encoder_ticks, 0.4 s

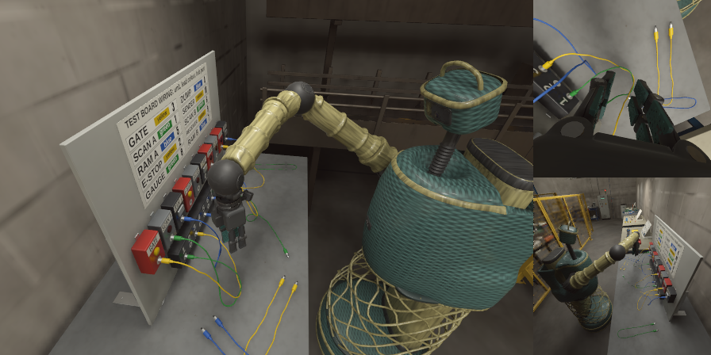R joints 124 1 72 82 -52 -83 33, 671 241 234, -3 -3 -100, -63 78 0, 34. Torso joints 486. Base. Camera 539 746 831, 6 -81 -58, -100 -10 2
3464,2063,2873,2984,1455,1104,2425,34,486,0,0,2048

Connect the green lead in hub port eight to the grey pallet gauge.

3428,2147,2909,3151,1373,1121,2146,34,484,0,0,2048
